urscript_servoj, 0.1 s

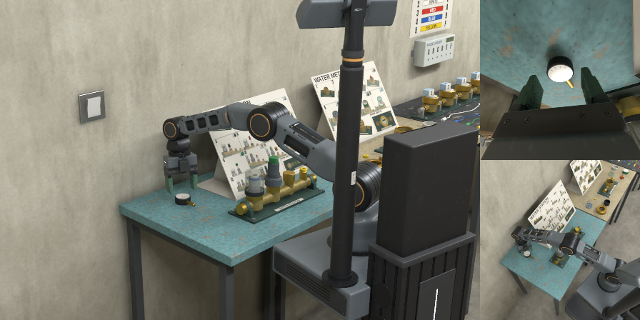R joints -22 59 51 5 77 -148, 605 233 51, -15 4 -99, -21 -98 -1, 67. Torso joints 481. Camera -1162 1212 885, 78 -53 -35, -56 -83 0
servoj([-0.3758, 1.0295, 0.8833, 0.0921, 1.3522, -2.5840])
rq_move(74)
set_torso([0.481])

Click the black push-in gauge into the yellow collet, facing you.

servoj([-0.3757, 1.0382, 0.8737, 0.0880, 1.3580, -2.5850])
